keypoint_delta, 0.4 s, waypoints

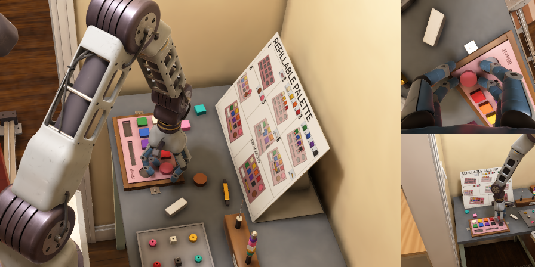R -5 1366 1105, -4 99 -12, -95 0 31, 44, tips 19 -30 147, 18 30 146, -18 27 146, -18 -28 146. Base. Camera 1401, 5 74 67, 100 -6 0

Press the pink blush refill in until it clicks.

R500494500504500499496500501t500500500i500500500m500502500r500498501 B500499500
